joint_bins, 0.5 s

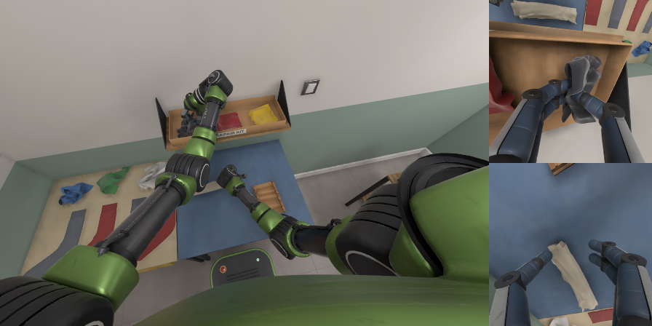R joints -28 8 76 -35 -55 -122, 537 -45 878, 5 0 -100, -95 30 -5, 55, tips 0 -36 145, 12 35 147, -12 35 147. L joints -25 53 52 -64 -112 -86, 716 77 1210, 15 34 -93, 1 94 34, 0, tips 0 7 143, 12 -4 146, -12 -5 146. Torso joints 798. Base. Camera 102 -16 1789, 51 -12 -85, -23 -97 0

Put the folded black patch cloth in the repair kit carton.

128 128 128 128 128 128 111 128 128 128 128 128 128 128 128 128 124 138 95 138 133 150 0 128 128 128 128 128 128 128 128 128 128 128 128 128
